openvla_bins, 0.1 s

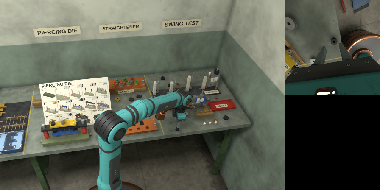R 224 180 1673, -4 75 66, 17 66 -73, 42. Base. Camera 1300, 3 -74 -67

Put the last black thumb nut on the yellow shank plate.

128 128 128 128 128 128 97 128 128 128
